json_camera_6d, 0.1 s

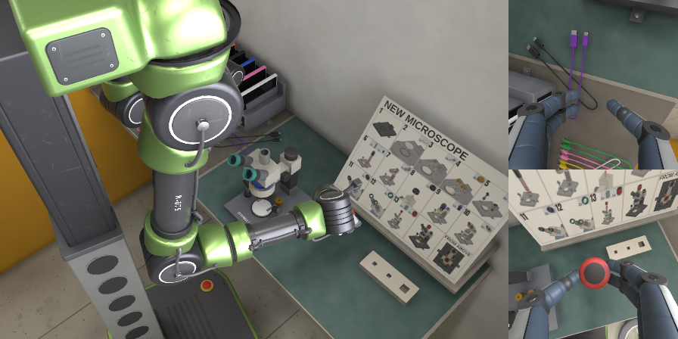R 228 115 1255, 44 33 84, 51 68 -53, 32, tips 0 -24 144, 12 26 146, -12 25 146. L -94 -111 1584, 12 51 85, -65 69 -32, 38, tips 0 28 146, 12 -27 146, -12 -27 147. Base. Camera 1991, 0 -63 -78
{"right": {"position": [0.228, 0.115, 1.255], "rotation": [0.743, -0.657, -0.128, 0.508, 0.678, -0.531], "gripper": 0.032, "thumb": [0.000, -0.024, 0.144], "index": [0.012, 0.026, 0.146], "middle": [-0.012, 0.025, 0.146]}, "left": {"position": [-0.094, -0.111, 1.584], "rotation": [0.753, 0.511, -0.414, -0.646, 0.694, -0.319], "gripper": 0.038, "thumb": [0.000, 0.028, 0.146], "index": [0.012, -0.027, 0.146], "middle": [-0.012, -0.027, 0.147]}, "base": [0.000, 0.000, 0.000]}

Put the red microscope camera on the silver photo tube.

{"right": {"position": [0.173, 0.055, 1.246], "rotation": [0.640, -0.767, -0.047, 0.671, 0.587, -0.453], "gripper": 0.017, "thumb": [0.000, 0.000, 0.135], "index": [0.012, 0.005, 0.140], "middle": [-0.012, 0.004, 0.140]}, "left": {"position": [-0.094, -0.111, 1.583], "rotation": [0.753, 0.511, -0.415, -0.646, 0.694, -0.319], "gripper": 0.038, "thumb": [0.000, 0.028, 0.146], "index": [0.012, -0.027, 0.146], "middle": [-0.012, -0.027, 0.147]}, "base": [0.000, 0.000, 0.000]}
